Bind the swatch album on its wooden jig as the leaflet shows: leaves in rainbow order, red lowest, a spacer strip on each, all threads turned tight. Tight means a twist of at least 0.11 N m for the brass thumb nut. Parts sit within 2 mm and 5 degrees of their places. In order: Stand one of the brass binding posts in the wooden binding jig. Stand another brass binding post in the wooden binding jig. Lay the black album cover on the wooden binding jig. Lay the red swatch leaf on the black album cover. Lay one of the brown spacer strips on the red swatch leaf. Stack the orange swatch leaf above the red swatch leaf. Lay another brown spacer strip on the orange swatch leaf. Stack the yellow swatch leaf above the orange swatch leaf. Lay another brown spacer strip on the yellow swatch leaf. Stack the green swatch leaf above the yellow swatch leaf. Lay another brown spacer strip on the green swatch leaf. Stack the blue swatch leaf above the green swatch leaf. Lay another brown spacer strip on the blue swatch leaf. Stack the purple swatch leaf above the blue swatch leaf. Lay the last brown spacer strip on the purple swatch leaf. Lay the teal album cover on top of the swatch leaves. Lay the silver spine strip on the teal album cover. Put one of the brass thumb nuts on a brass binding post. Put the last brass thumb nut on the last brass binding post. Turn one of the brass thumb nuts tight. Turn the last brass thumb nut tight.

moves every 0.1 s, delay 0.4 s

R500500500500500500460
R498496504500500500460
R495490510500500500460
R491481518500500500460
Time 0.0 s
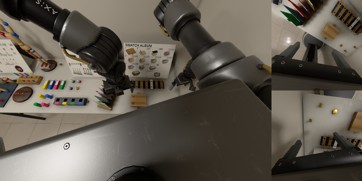C565 R578650330500600500405500468110e533545353 L482618301500600500595500532110e436506306 E482565

R488473525500500500460
R486470528500500500460
R487471528500500500467
R489476523
R493482517
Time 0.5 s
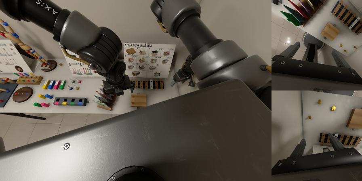C565 R575645336500600500405500468070e529540351 L482618301500600500595500532110e436506306 E482565

R496490510
R498496505
hold
hold
R500500499
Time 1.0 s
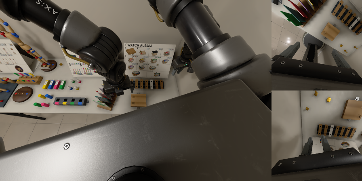C565 R570632348500600500405500468029e521526345 L482618301500600500595500532110e436506306 E482565

B500500502
B500500507
B500500515
B500500522
R498500500 B500500529
L498500499 B500500536
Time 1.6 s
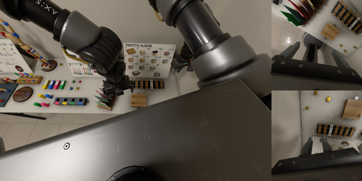C565 R569632349500600500405500468029e521526344 L482618301500600500595500532110e436506306 E482565

B500500542
R499499500 B500500548
B500500554
B500500559
B500500564
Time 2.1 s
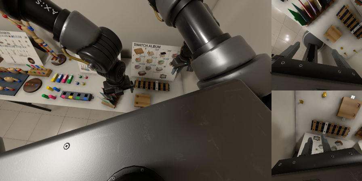C565 R569632349500600500405500468029e522526344 L482618301500600500595500532110e437506307 E482565

B500500568
B500500573
R499500500 B500500576
B500500579
B500500580
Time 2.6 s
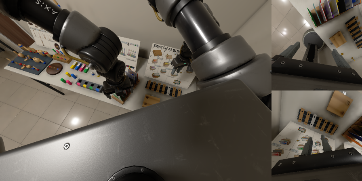C565 R569632349500600500405500468029e523526344 L482618301500600500595500532110e438506308 E482565

B500500581
B500500583
B500500583
B500500582
B500500583
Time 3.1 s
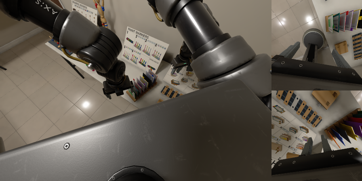C565 R569632349500600500405500468029e524526344 L482618301500600500595500532110e439506308 E482565

B500500580
B500500578
B500500576
B500500572
B500500569
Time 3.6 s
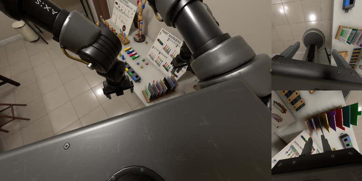C565 R569632349500600500405500468029e524526344 L482618301500600500595500532110e438506308 E482565

B500500563
B500500558
B500500552
R502500499 B500500547
B500500541
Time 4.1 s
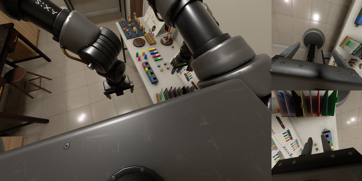C565 R569632349500600500405500468029e523526344 L482618301500600500595500532110e438506308 E482565

B500500535
B500500528
B500500521
B500500514
R502500499
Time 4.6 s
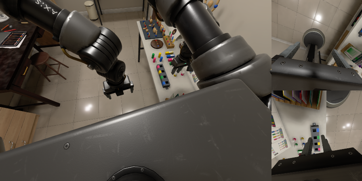C565 R569632349500600500405500468029e522526344 L482618301500600500595500532110e437506307 E482565

B503500500
R501500500 B509500495
L501500501 B517500491
B526500487
L499501504 B534500484
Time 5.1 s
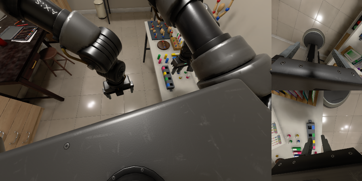C565 R569632348500600500405500468029e520526344 L482618301500600500595500532110e436506306 E482565

B541499480
B547499477
B553499476
R501500500 B559499473
B562498470
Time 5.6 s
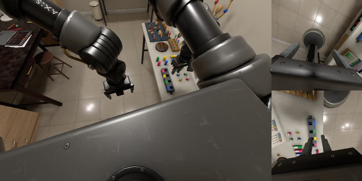C565 R569631349500600500405500468029e520526343 L482618301500600500595500532110e436506304 E482565

B566498468
B568498469
B569498469
B571498468
L501500500 B569498468
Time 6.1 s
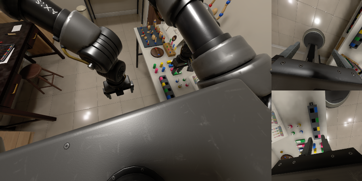C565 R570631349500600500405500468029e520526342 L482618301500600500595500532110e436506302 E482565

B566498469
B564498471
B560498473
B555498475
B550499478
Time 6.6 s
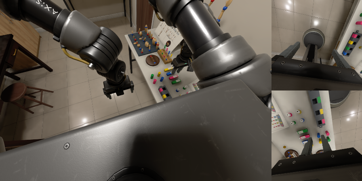C565 R570632348500600500405500468029e521526341 L482618301500600500595500532110e437506301 E482565

B543499481
B536499483
L500499497 B529499487
B521500491
R500499498 B513500495
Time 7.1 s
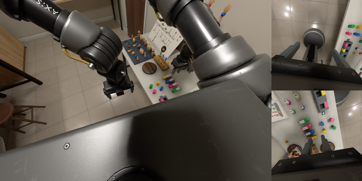C565 R569632348500600500405500468029e521526342 L482618301500600500595500532110e436506303 E482565

B504500496
B495500493
B486500485
B477500474
R503499497 B469501464
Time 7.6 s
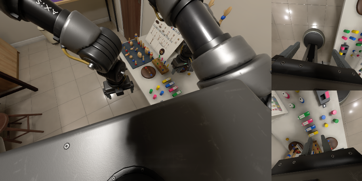C565 R569632348500600500405500468029e521526344 L482618301500600500595500532110e436506305 E482565

L503499498 B461501455
R503499497 B454502449
B447503442
B441503436
B438504433
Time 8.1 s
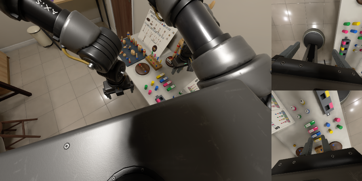C565 R570632348500600500405500468029e518526346 L482618301500600500595500532110e434506306 E482565

B434504428
B432505427
L500499499 B431505425
R500499498 B432505427
B433505429
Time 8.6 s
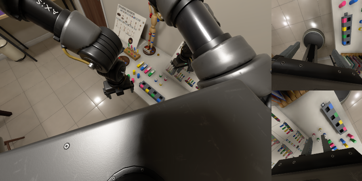C565 R570632348500600500405500468029e516526348 L482618301500600500595500532110e432506307 E482565

B435504431
B440504437
B443504440
R498500501 B449503446
R498500501 B457502456
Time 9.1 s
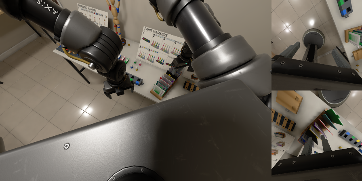C565 R570632348499600500405499468029e516526348 L482617301500600500595500532110e432506308 E482565

L497501501 B464502463
B472501470
B482501481
R497500503 B490501490
hold
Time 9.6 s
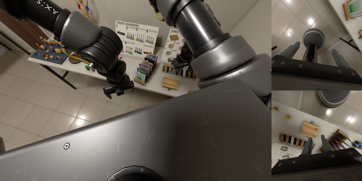C565 R569632349499600500405499468029e517526348 L482617301500600500595500532110e434506308 E482565

hold
L498500501
hold
hold
hold
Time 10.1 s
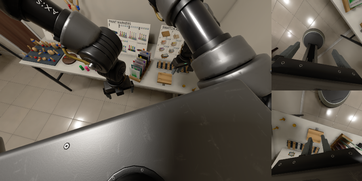C565 R569631349500600500405500468029e520526345 L482618301500600500595500532110e436506306 E482565

hold
hold
hold
hold
B500500500
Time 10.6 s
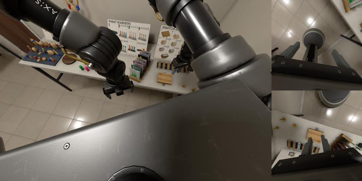C565 R569631349500600500405500468029e520526345 L482617301500600500595500532110e436506306 E482565

R500503499e500504500 L500503499e500504500
R500510500e500510500 L500510500e500510500
R500517500e500517500 L500517500e500517500
R500523501e500522501 L500523501e501522501
R500526500e500525501 L500526500e501525502
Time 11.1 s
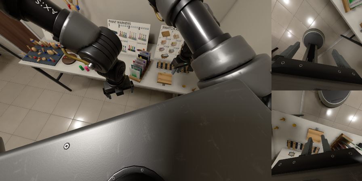C565 R569631349500600500405500468029e520526345 L482618301500600500595500532110e436506306 E482565

R500525500e500525501 L500525500e501525502
R500522499e500522500 L500522499e500522501
R500520500e500520500 L500520500e500520500
R500520499e500520500 L500520499e500520500
R500519500e500520500 L500520500e500520500
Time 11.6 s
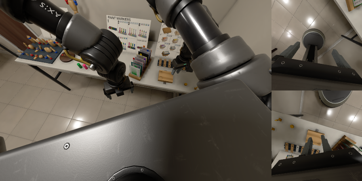C565 R569633348500600500405500468029e521526345 L482619301500600500595500532110e436506307 E482565

R500519500e500519500 L500519500e500519500
R500519500e500519500 L500519500e499519499
R500520500e500521500 L500520500e499520499
R500521500e499522500 L500521500e500522500
R499519500e499519499 L500518500e499519499
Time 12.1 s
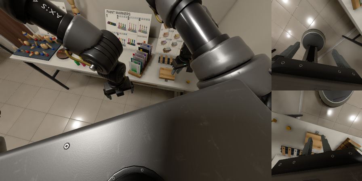C565 R569633349500600500405500468029e521526345 L482620301500600500595500532110e436507307 E482565

R500513500e500513498 L500513500e498514497
R500505499
hold
hold
hold
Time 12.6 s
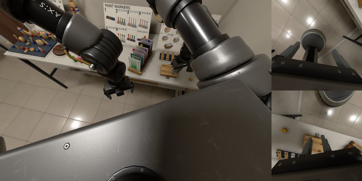C565 R569633349500600500405500468029e520526345 L482618301500600500595500532110e436506307 E482565

hold
R509503500500498500500
R520505498500496500500
R533507497500495500500
R543509496500493500500
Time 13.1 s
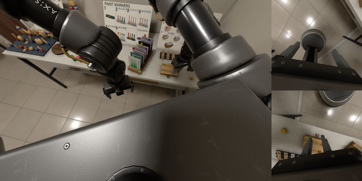C565 R569631349500600500405500468029e520525344 L482617301500600500595500532110e436506306 E482565

R552511495500492500500
R558511494500492500500
R559512493500492500500
R558513493500492499500
R559513494500491499500e558516504
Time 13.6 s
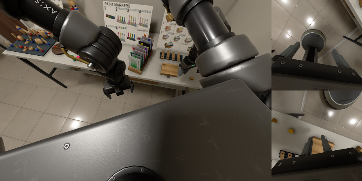C565 R585635347500600500409500460029e533529351 L482617301500600500595500532110e436506306 E482565

R557512496500491499500
R552509497501492500500
R544506498501493500500
R531504501501495499500
R519505502500497499500
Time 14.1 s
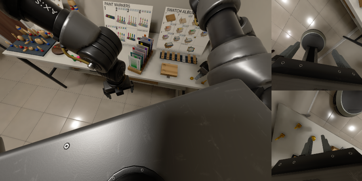C565 R616642345500600499416499446029e564538357 L482618301500600500595500532110e436507306 E482565

R509503501
hold
R500500500501500500500
hold
hold
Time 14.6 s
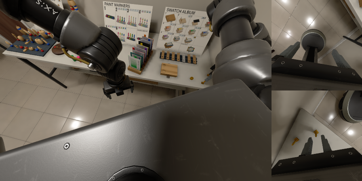C565 R634645345500600500422500438029e583543356 L482618301500600500595500532110e436507306 E482565

R499506500
R499514500
R500519500
R500519500500500500494
R500515500
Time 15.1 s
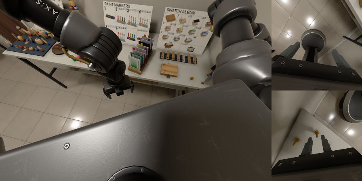C565 R634645345500600500422500438029e584543355 L482618301500600500595500532110e436507306 E482565

R500509499
R500504500500500500494
hold
hold
R500500500500500500494
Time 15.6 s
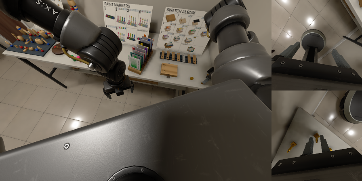C565 R634654345500600500422500438023e585550355 L482618301500600500595500532110e436507306 E482565

hold
R499500499500500500496
hold
R500500500500500500497
hold
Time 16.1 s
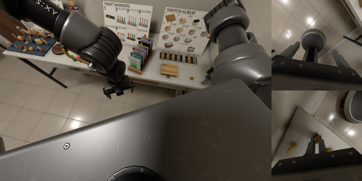C565 R634655345500600500422500438011e585551355 L482618301500600500595500532110e436507306 E482565

hold
hold
R500489500
R499478500
R492468503500499500500
R483464506500497500500 L499500499
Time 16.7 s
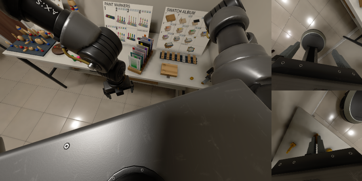C565 R634655345500600500422500438006e585551355 L482618301500600500595500532110e436507306 E482565

R466467515500495500500
R452474522500493500500
R445478526500492500500
R444480527500492500500
R445483529500492501500
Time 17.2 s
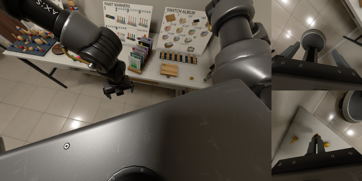C565 R631643346500600500423500436006e580541356 L482618301500600500595500532110e436507306 E482565

R445487530500492501500
R445492531500493500500
R444498533500493500500
R445504534500494500500
R447510533500495500500
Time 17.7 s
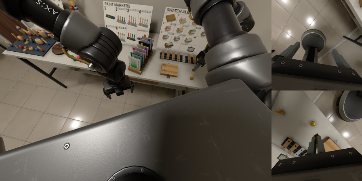C565 R603631359500600501433500426006e551530355 L482618301500600500595500532110e436507306 E482565

R452515531500496500500
R458519527500497500500
R474525517
R488530508
R498527502
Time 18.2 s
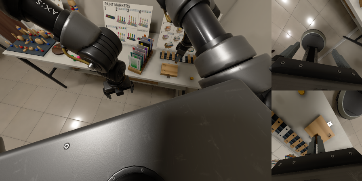C565 R574631376500600500442500419006e529530349 L482618301500600500595500532110e436507306 E482565

R500522500
R500512500
hold
hold
hold
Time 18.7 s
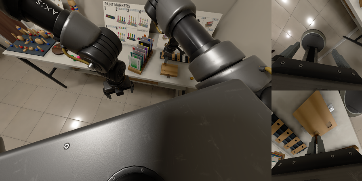C565 R561644384500600500444500417006e524540349 L482618301500600500595500532110e436507306 E482565

R501501499500499500500
R502502499
R501502499500499500500
R500502500
R500503500
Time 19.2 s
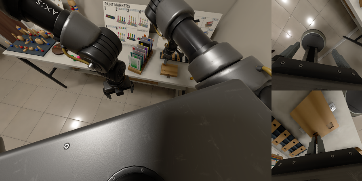C565 R561647384500600500444500417006e525542350 L482618301500600500595500532110e436507306 E482565

R500504500
R500504500
R500504500
hold
R500501499
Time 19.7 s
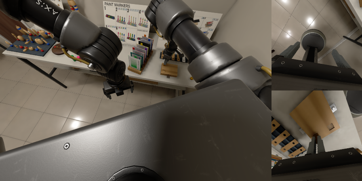C565 R562649384500600500445500416006e525544350 L482618301500600500595500532110e436507306 E482565

hold
hold
R500500500500500500524
hold
hold
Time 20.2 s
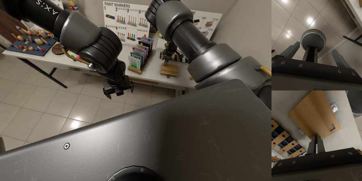C565 R562650384500600500445500416006e525545350 L482618301500600500595500532110e436507306 E482565

hold
hold
hold
R500489500
R502478499
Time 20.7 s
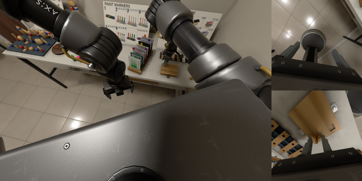C565 R562651384500600500445500416030e525545350 L482618301500600500595500532110e436507306 E482565

R513471496498496498500
R529471492497493495500
R547476489495491492500
R560484487494491489500e517498506
R566490486494492488500e521506508
R567494486494492488500
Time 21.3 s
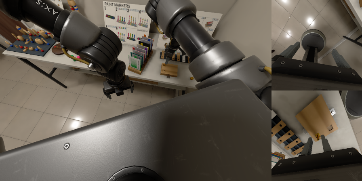C565 R566641383502600499448500414030e525540350 L482618301500600500595500532110e436507306 E482565

R567498485495493488500
R566502484495493488500
R567506484496493488500
R566510485496492489500
R565512484497491489500
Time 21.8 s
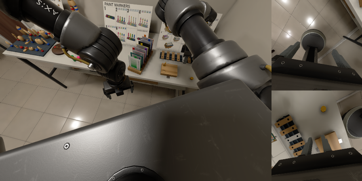C565 R598635377522597491462500407030e533540353 L482618301500600500595500532110e436507306 E482565

R562512485498491489500
R556512485498490491500
R548511487499490493500
R534510490500492495500
R522509494500494497500
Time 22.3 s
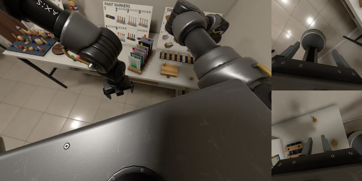C565 R633639369543590489476500403030e547554356 L482618301500600500595500532110e436507306 E482565

R510505497
R502502499501499499500
hold
hold
R500506500
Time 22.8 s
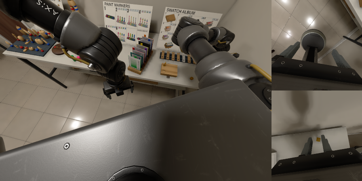C565 R653645363552585494490499401030e558567356 L482618301500600500595500532110e436507306 E482565

R500514501
R500519501
R499519500500500500494
R499515499
R500510500
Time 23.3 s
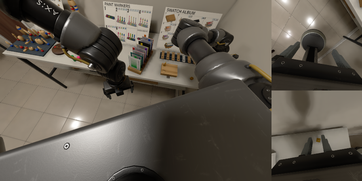C565 R653647364553585495490500401030e558569356 L482618301500600500595500532110e436507306 E482565

R500504500
R500502499500500500494
hold
R500500500500500500494
hold
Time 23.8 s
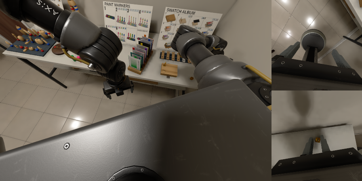C565 R653654364553585495490500401024e559574355 L482618301500600500595500532110e436507306 E482565

R500499500500500500496
hold
R500499500500500500497
hold
hold
